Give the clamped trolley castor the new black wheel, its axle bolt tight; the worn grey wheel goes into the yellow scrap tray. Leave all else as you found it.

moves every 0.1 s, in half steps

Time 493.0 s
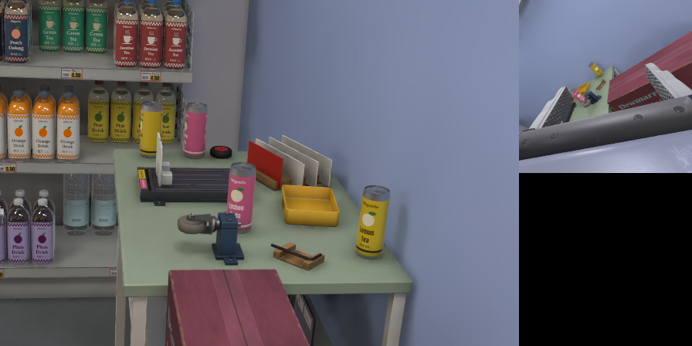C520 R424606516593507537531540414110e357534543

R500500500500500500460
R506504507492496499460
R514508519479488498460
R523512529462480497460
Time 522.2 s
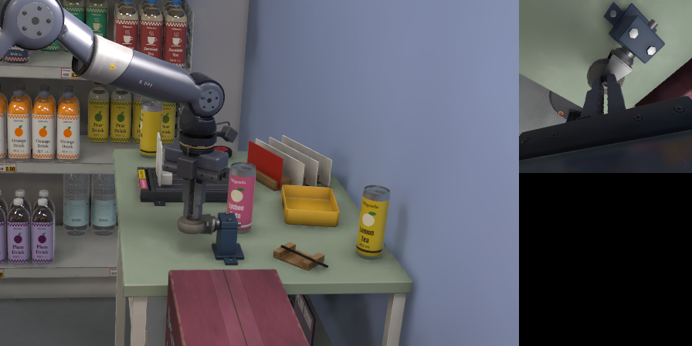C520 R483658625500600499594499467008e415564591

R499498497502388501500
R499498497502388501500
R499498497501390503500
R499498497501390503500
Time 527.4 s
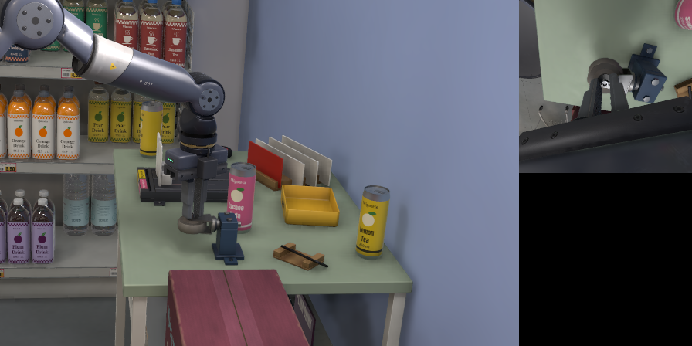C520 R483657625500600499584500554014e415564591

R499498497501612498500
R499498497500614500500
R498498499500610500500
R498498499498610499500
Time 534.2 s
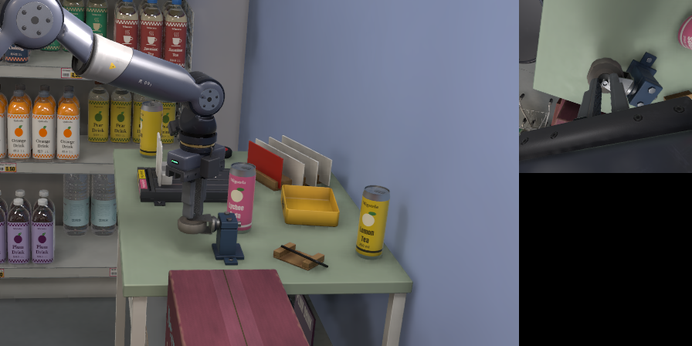C520 R483657625500600499572500570015e415564590

R499498497500612500500
R499498497501612498500
R499498497498610499500
R498498499498610499500
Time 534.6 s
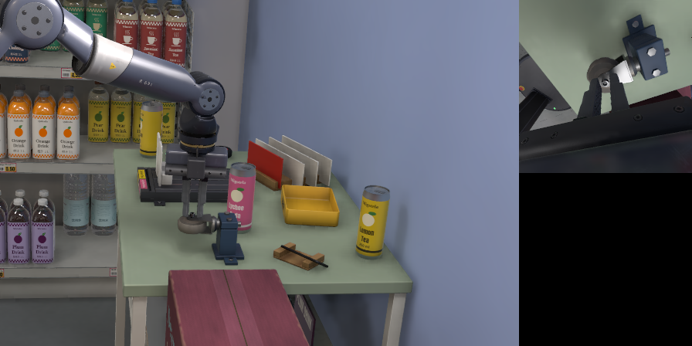C520 R483657625500600499600500494015e415564590

R498498499500612500500
R498498499501612498500
R499498497499602497500
R498498499498566499500
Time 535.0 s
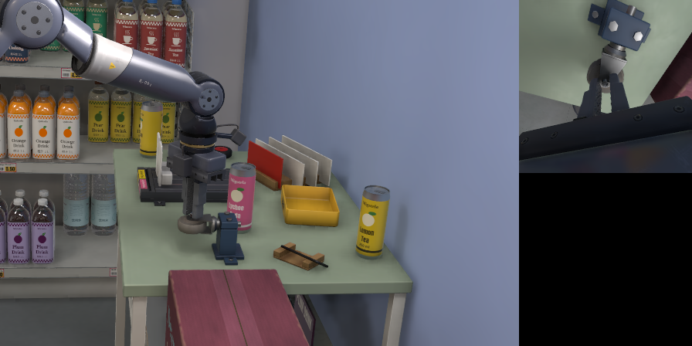C520 R483657625500600499567499426015e415564590

hold
hold
R499498497500500500485
hold
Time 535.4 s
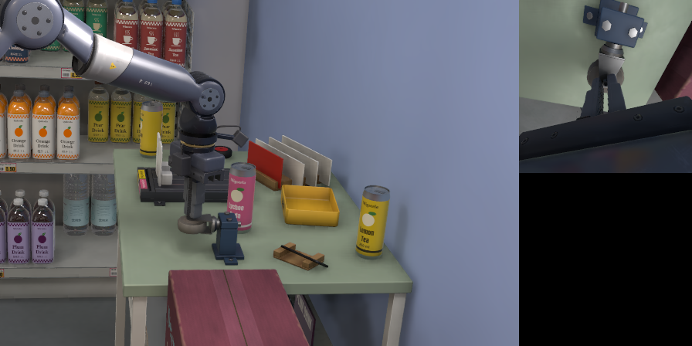C520 R483657625500600499564499423009e415564591

hold
hold
R499498497502492501500
R499498497502454501500
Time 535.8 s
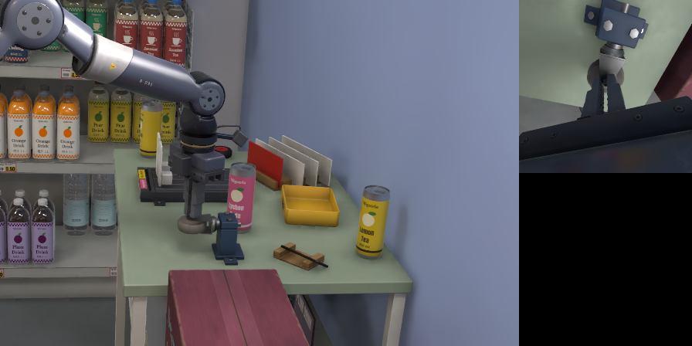C520 R483657625500600499569499427008e415564591

R499498497502412501500
R498498499502392501500
R499498497502388501500
R499498497502390501500
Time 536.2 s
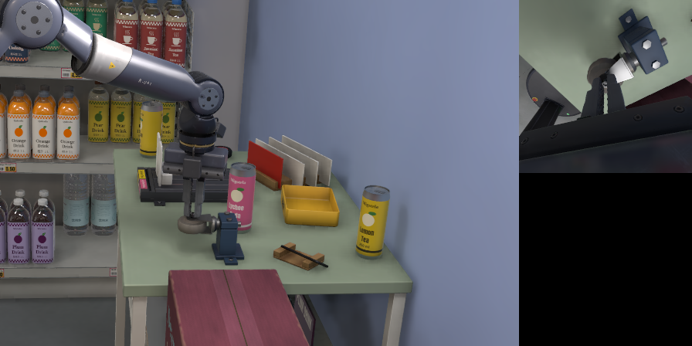C520 R483657625501600499600499498008e415564591

R499498497502388501500
R499498497501390503500
R499498497501390503500
R499498497501390503500
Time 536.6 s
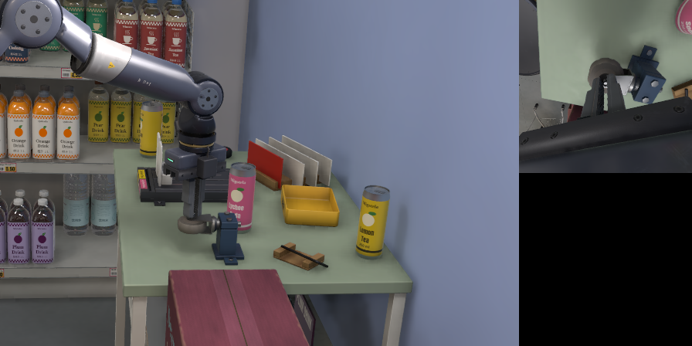C520 R483657625501600499569500573008e414564590

R501498498501390503500
R501498498501388503500
R501498498502388501500
R501498498502390501500
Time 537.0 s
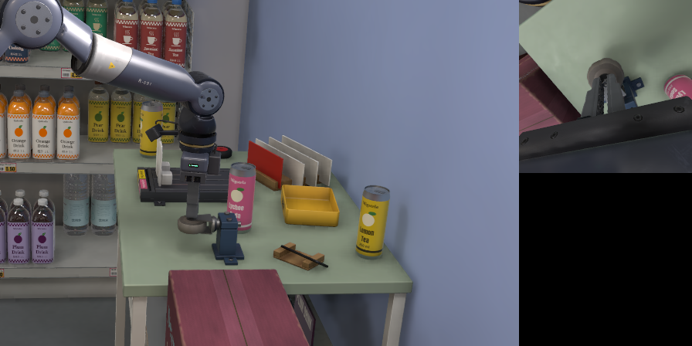C520 R483657625500600499492501600008e415564590

R501498498500388500500
R500498500502390501500
R500498500502390501500
R500498500502388501500
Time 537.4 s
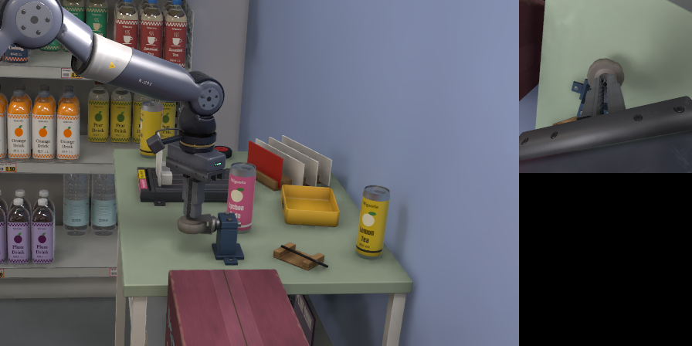C520 R483657625500600499421501561008e415564590

R500498500502390501500
R500498500502390501500
R500498500502388501500
R500498500501388503500
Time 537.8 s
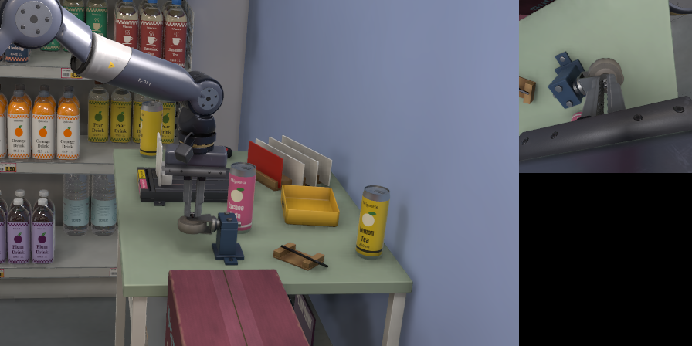C520 R483657625501600499402501482008e414564590

R500498500501388503500
R498498499501388503500
R498498499501388503500
R498498499501388503500
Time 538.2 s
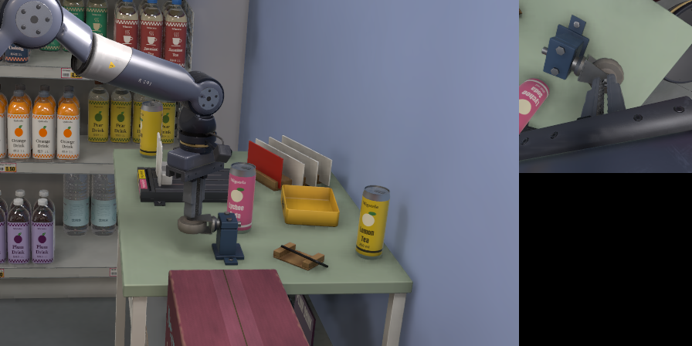C520 R483657625501600499447500415008e414564590

R498498499501388503500
R498498499501388503500
R498498499501396503510
R498498499502434501507
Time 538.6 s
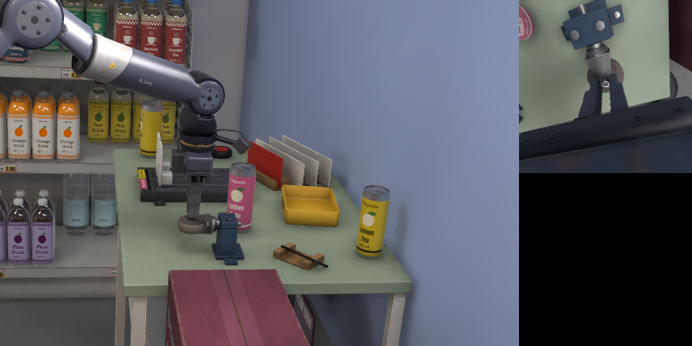C520 R483657625500600499521499402018e415564590

hold
R499498497500496500500
hold
hold
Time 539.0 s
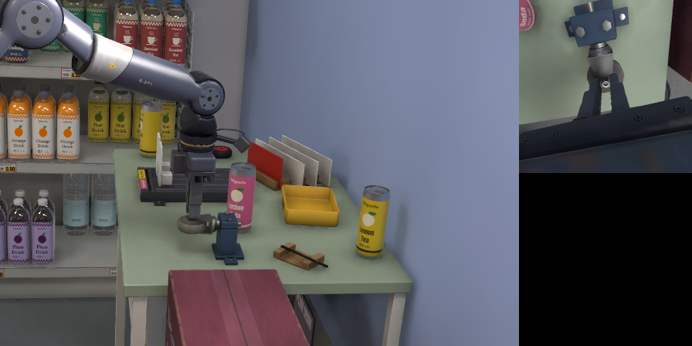C520 R484657625500600499526499403015e415564590

R498498499500548500500
R498498499500594500500
R498498499500610500500
R499498497498610499500
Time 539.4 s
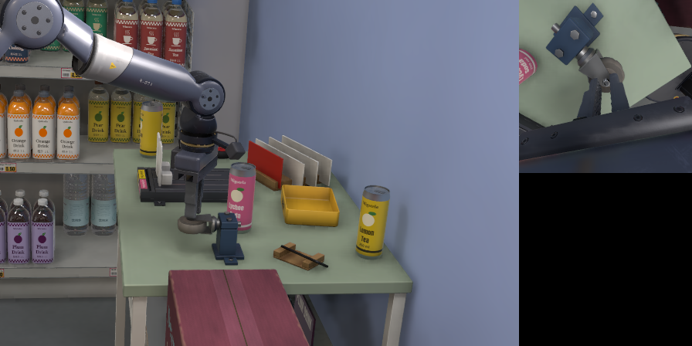C520 R483657625500600500462500408015e415564590

R499498497498610499500
R498498499501612498500
R498498499501612498500
R499498497498610499500
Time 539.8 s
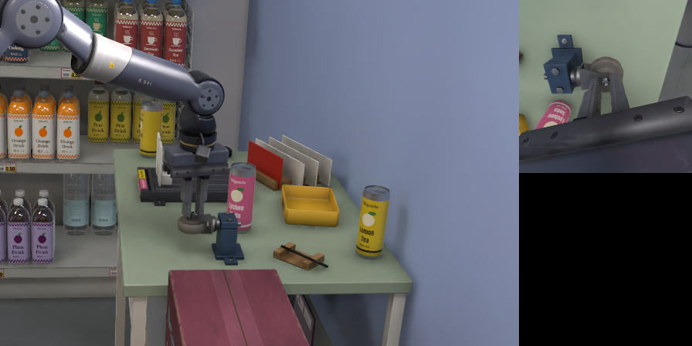C520 R483657625501600500406500466015e415564590

R499500497497612501500
R498500499500612500500
R498498499501612498500
R499498497498612499500
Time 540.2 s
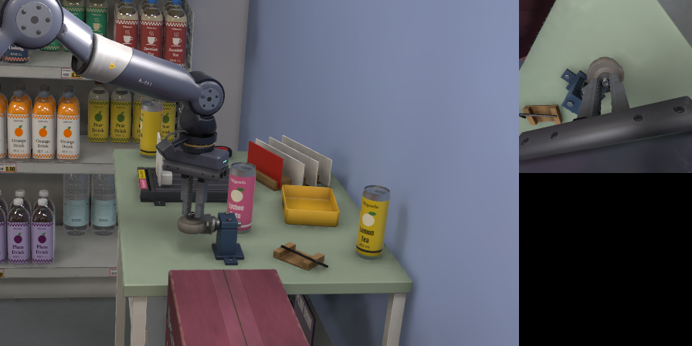C520 R483657625500600500412501547015e415564590

R499498497500610500500
R498498499500612500500
R498498499498612499500
R498498499498610499500
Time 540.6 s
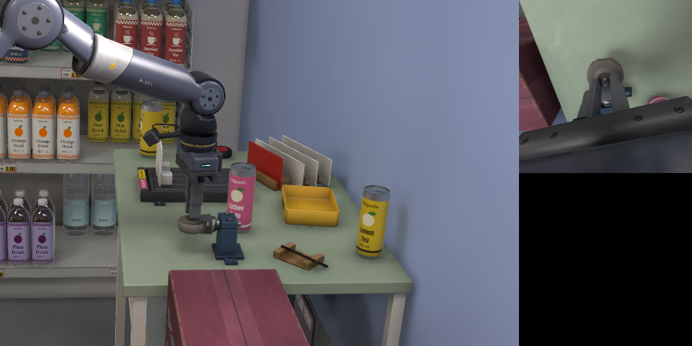C520 R483657625500600499476501597015e415564591

R499498497501612498500
R499498497501612498500
R498498499500612500500
R498498499500610500500
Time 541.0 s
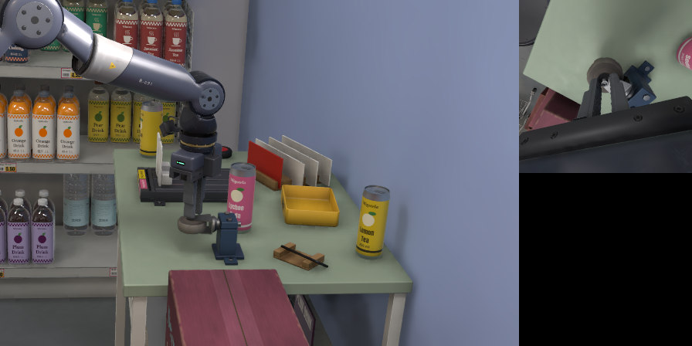C520 R483657625500600500556500583015e415564590

R499498497498612499500
R499498497498612499500
R498500499500612500500
R498498499501612498500
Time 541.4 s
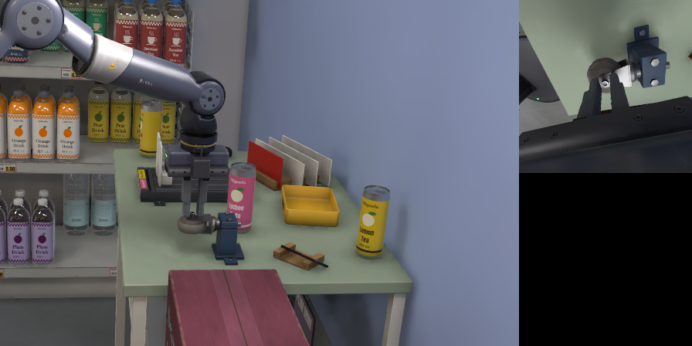C520 R483657625500600500599500514015e415564590

R499498497498612499500
R498498499498612499500
R498500499498612499500
R498498499501604498500
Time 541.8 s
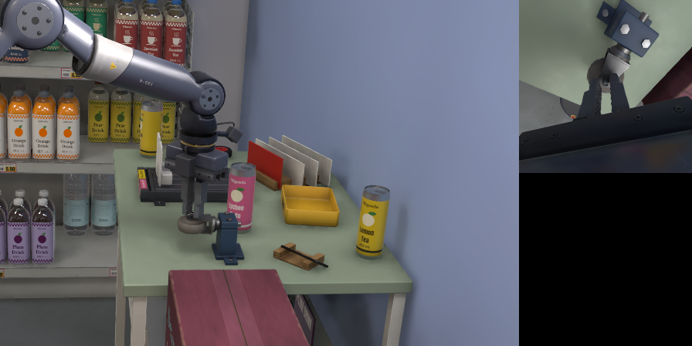C520 R483657625500600499577500437015e415564591

R499498497501566498500
hold
hold
R498498499500500500485
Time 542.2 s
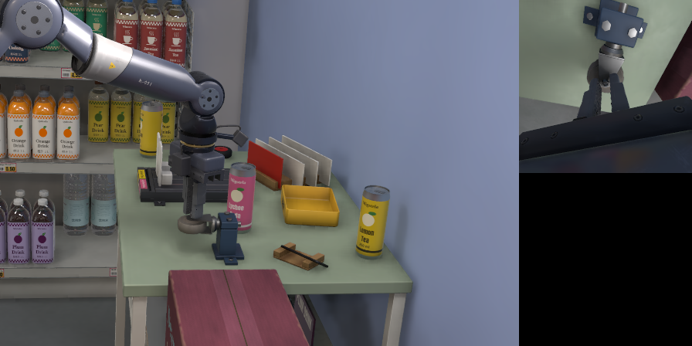C520 R483657625500600500564499423014e415564590

hold
hold
hold
R499498497500492500500
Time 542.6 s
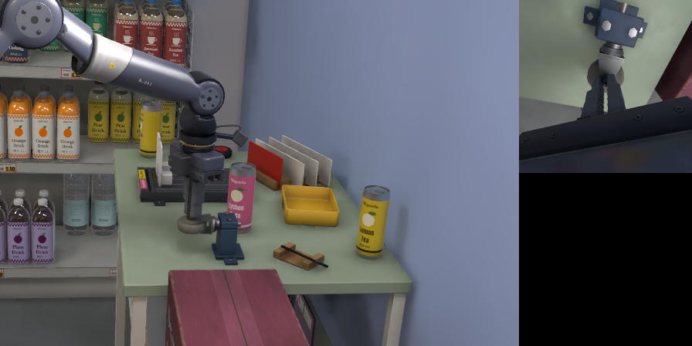C520 R483657625500600500564499423008e415564590

R499498497500458500500
R499498497500422500500
R499498497500404500500
R499498497502400501500
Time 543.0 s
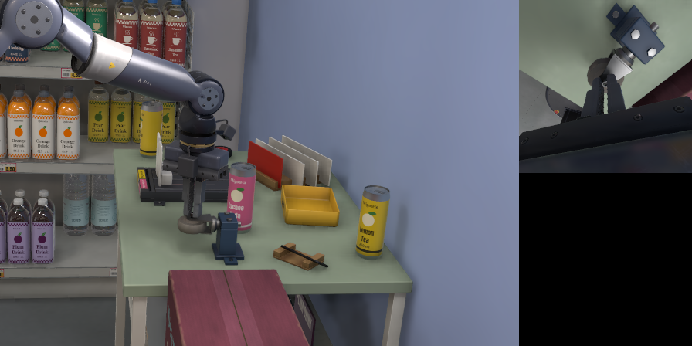C520 R483657625501600499596499471008e415564590

R499498497502400501500
R499498497501400503500
R499498497499402502500
R499498497500400500500
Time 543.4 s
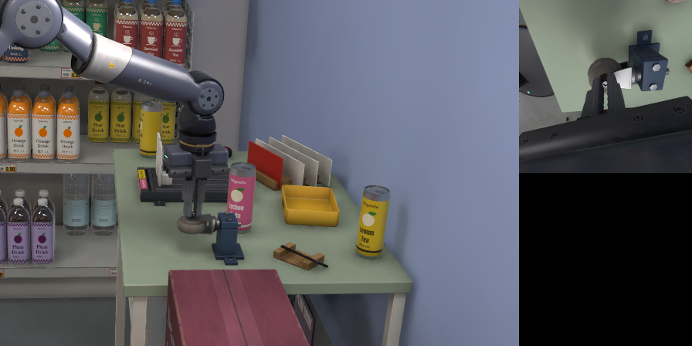C520 R483657625501600499590500544008e415564590

R499498497502402501500
R501498498502400501500
R501498498500400500500
R501498498500402500500
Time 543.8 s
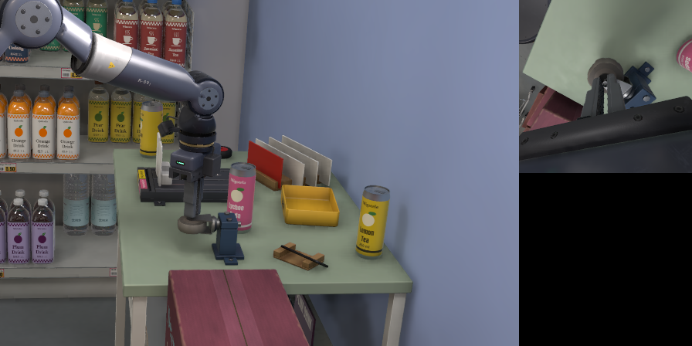C520 R483657625500600499536500593008e414564590

R501498498502400501500
R501498498502408501500
R501498498500442500500
hold
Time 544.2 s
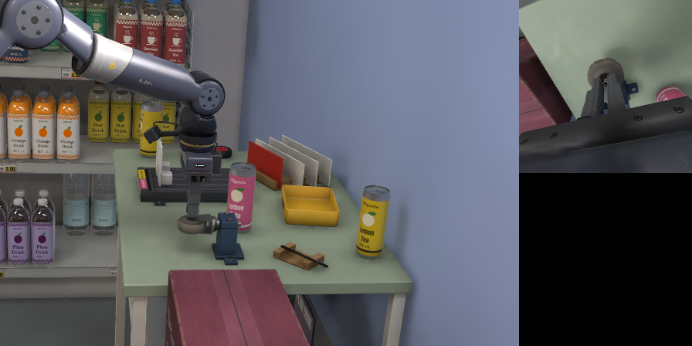C520 R483657625500600499483501599008e415564590

hold
hold
R500496500
R500492500
hold
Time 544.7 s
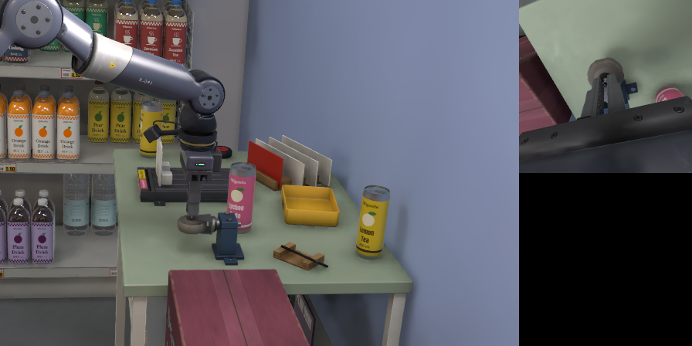C520 R483656625500600499483501599008e415564590

R500494500
hold
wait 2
R499482497
R499466497
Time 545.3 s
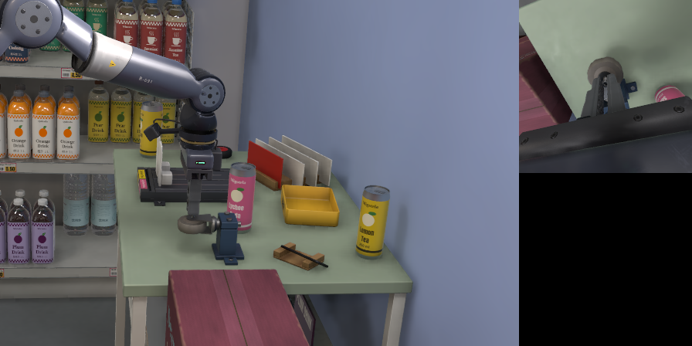C520 R483655625500600499483501599008e414563590

R499458497
R497458503
R482472523
R464492544
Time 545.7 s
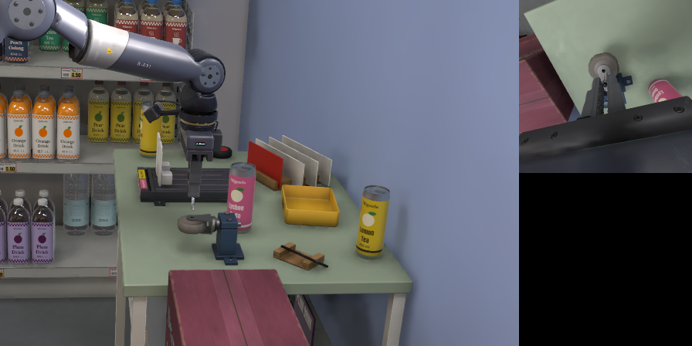C520 R482647627500600500483500599008e411561590

R455528557
R453556561
R457574556
R464574544
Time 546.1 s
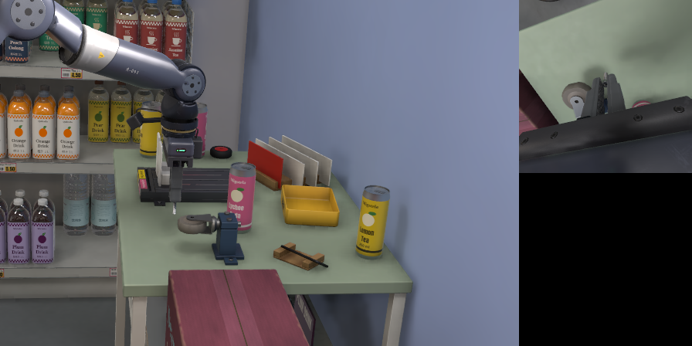C520 R473657640500600499483501599008e409563597

R479562524
R492546508
R499522497
R499506497
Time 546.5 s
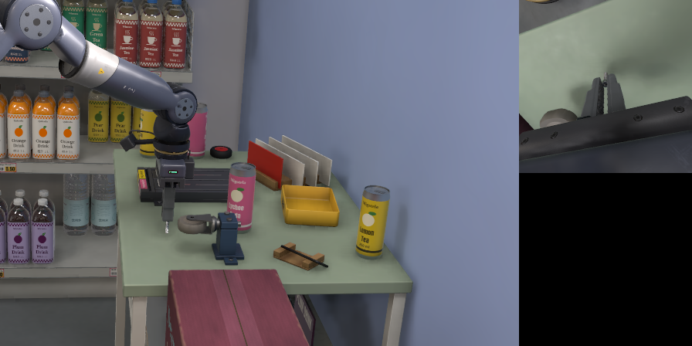C520 R470668644500600499483501599008e411567601

hold
hold
R499500497
R501502498499500502500
R501504498
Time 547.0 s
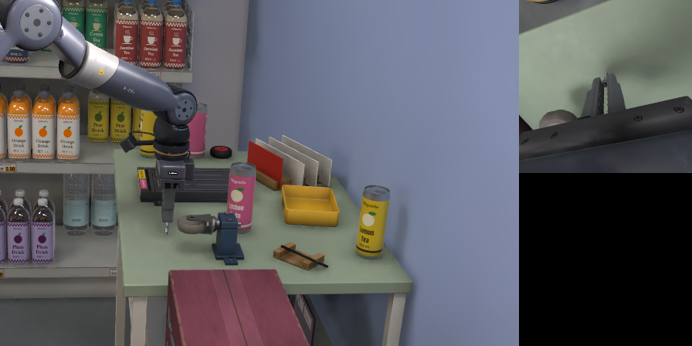C520 R470668644500600499483501599008e411567601

R499506497
R498504499
R498502499
R499498497
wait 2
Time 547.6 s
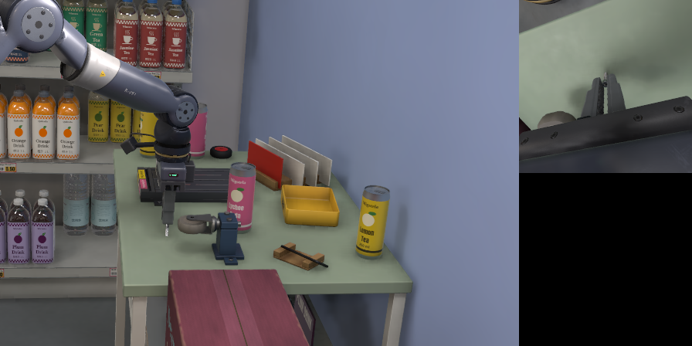C520 R470669643499600499483501599008e412568601

hold
hold
hold
R498498499500500500516
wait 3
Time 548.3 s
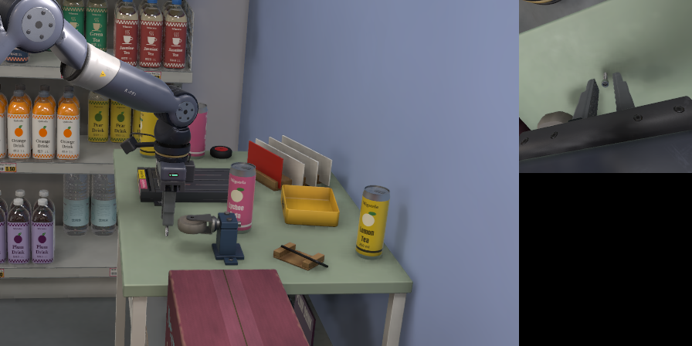C520 R470669644499600499483501599024e412568601

hold
hold
hold
hold
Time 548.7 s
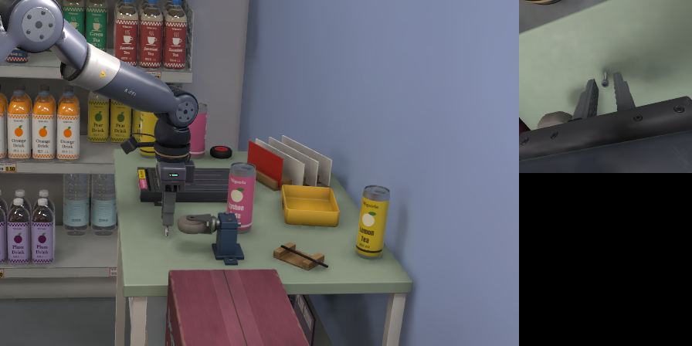C520 R470669644499600499483501599024e412568601

hold
hold
R499480497
R499456497501498498540
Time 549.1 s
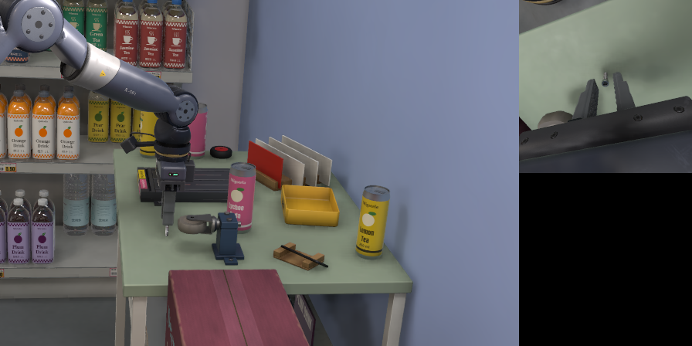C520 R470668644499600499483501599024e411567601

R503432493503496493540
R507420483504494484540
R515424459508492475534
R522442438511488468500
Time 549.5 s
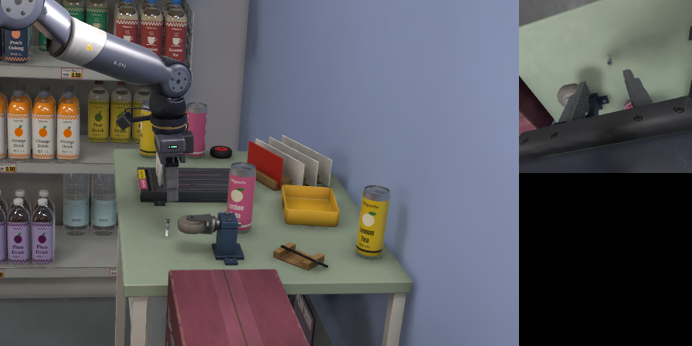C520 R472653639511599503479499598056e404557594

R527474425511484463500
R530502424508484460500
R526520448507486468500
R518522473505490478500
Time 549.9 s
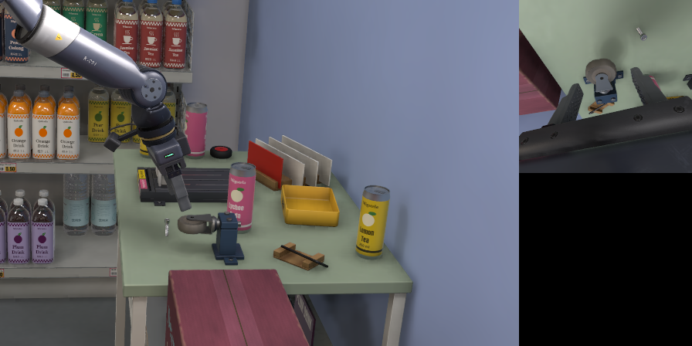C520 R478651625535593512468500595072e398548584

R511516489501494487500
hold
hold
hold
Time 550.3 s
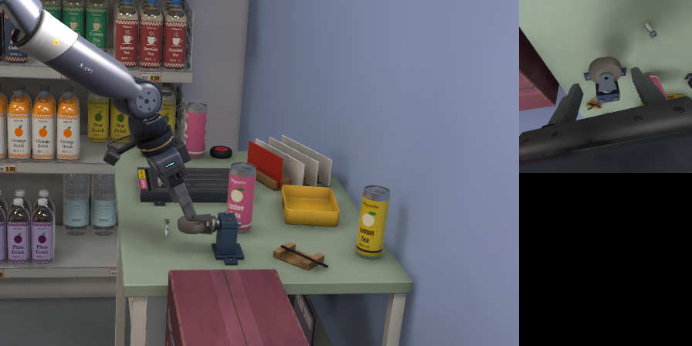C520 R480653624540591514465501594072e398548584

R508520501
R516538504502502501500
R517542505
R516534504
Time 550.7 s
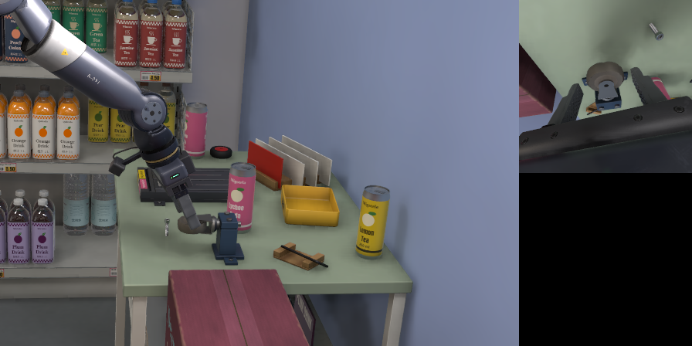C520 R483660625540591514466500594072e403552586

R508520501
hold
hold
R499498497500500500460
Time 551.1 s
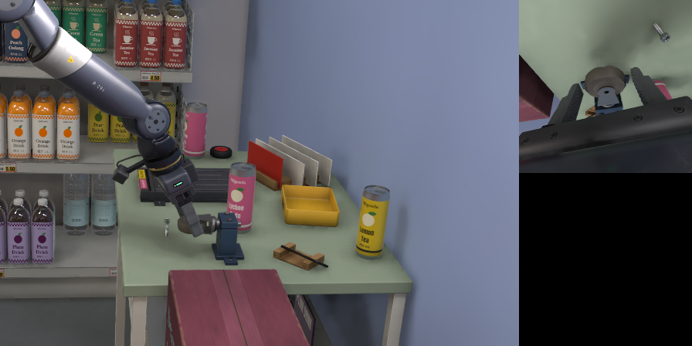C520 R484663626540591514466500594072e405554587

R499498497500500500460
R498498499500500500460
R498498499501500498460
R498498499501500498490
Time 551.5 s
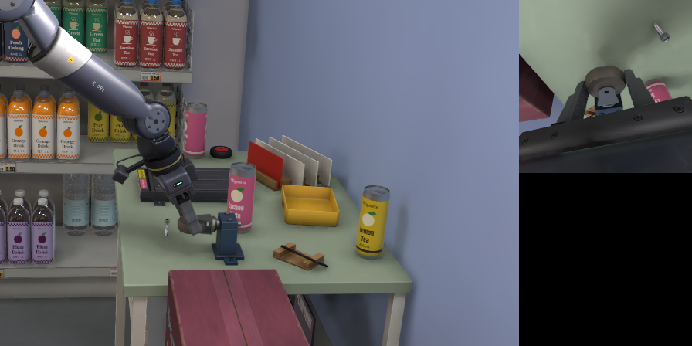C520 R484663625540591514466500594054e405554587

R499498497500500500490
R499498497500500500490
R501498498500500500500
hold
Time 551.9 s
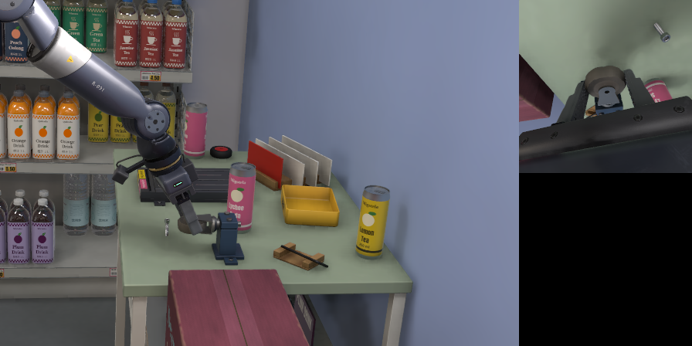C520 R484663625540591514466501594054e405554587

R498500499
hold
hold
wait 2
R480498491
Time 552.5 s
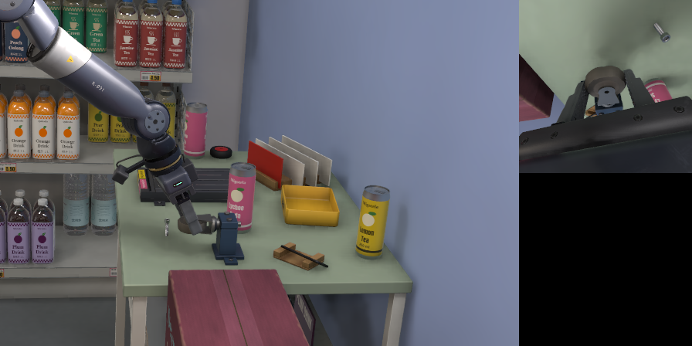C520 R484663625540591514466501594054e405554587

R459498485
R448496480
R448486480
R460450486
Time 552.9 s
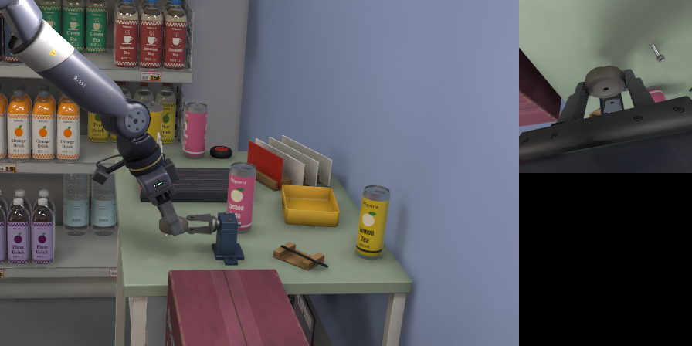C520 R474662622540590514466500594054e399549584

R478412491
R489394495
R493394497
R494414498
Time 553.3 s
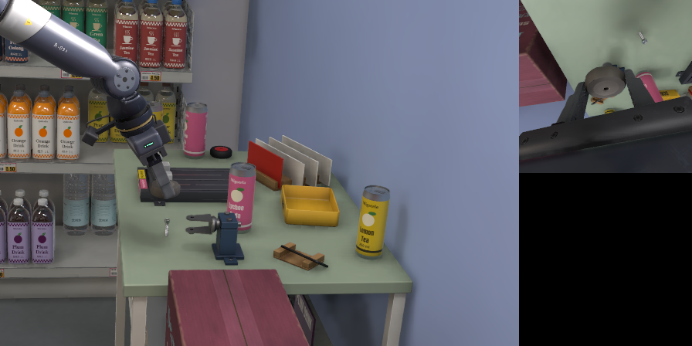C520 R471641621540591514466501594054e387541578

R496438498
R499468497
R499490497
hold
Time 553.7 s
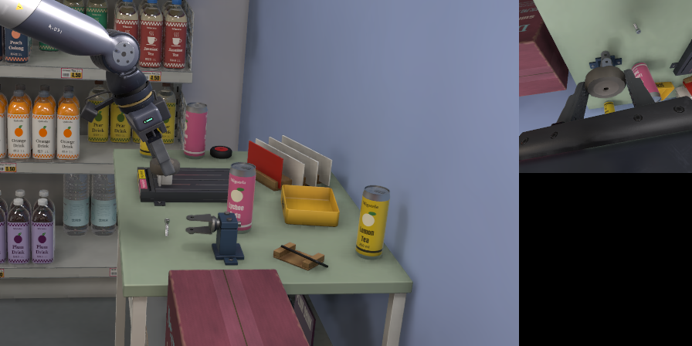C520 R470633620540591514466500594054e383539576

hold
hold
hold
R501500498
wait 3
B501502499
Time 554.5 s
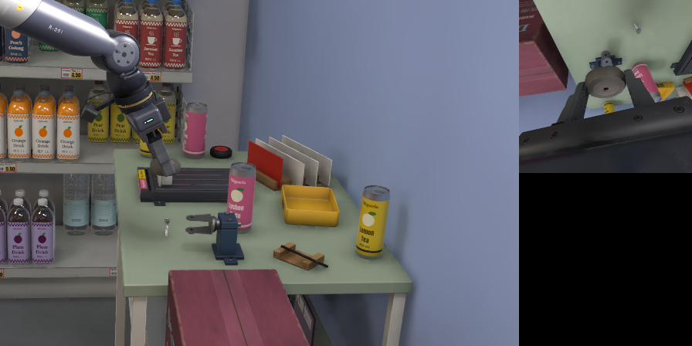C520 R470633620540591514466500594054e383539576

R500500500 B505507496
B510515491
B516523486
B521530482
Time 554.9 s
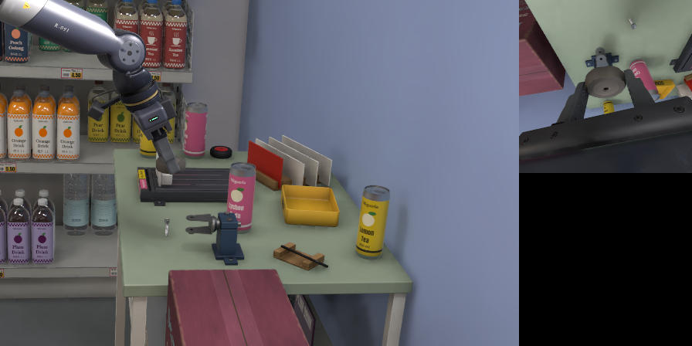C520 R473633625540591513469500595054e384539582

B525536478
B529542474
B532547471
B535551469
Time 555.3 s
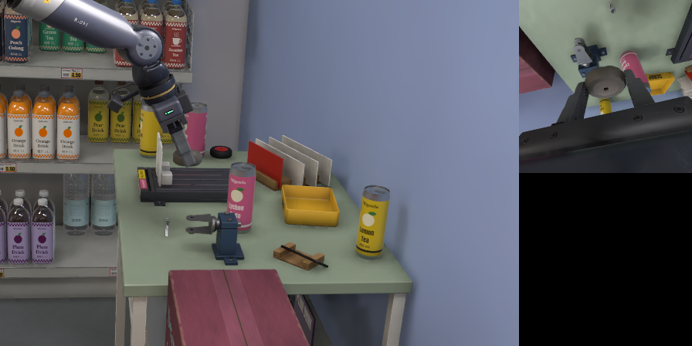C520 R480633637541591509477500597054e388539600

B538554467
B540556465
B539556465
B539556465
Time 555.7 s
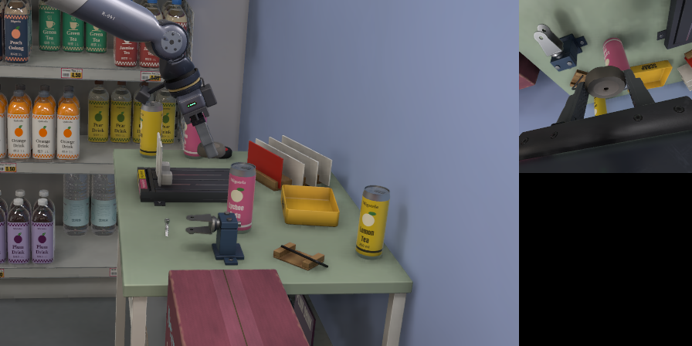C520 R491633652542591505487500599054e395539624

B539555466
B537552468
R499498497 B534549470
B530544473
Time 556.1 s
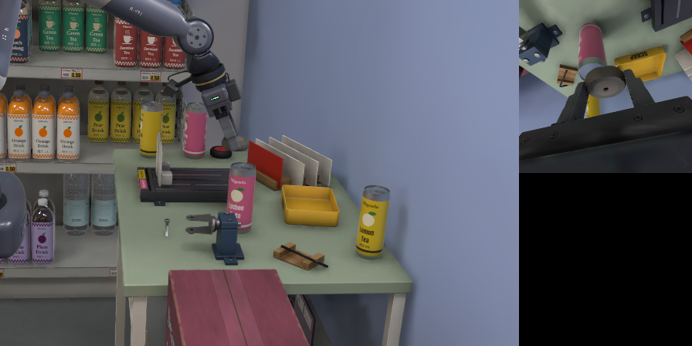C520 R502633665542591501497501600054e404539646

B526537477
B522532480
B518526484
B512518489
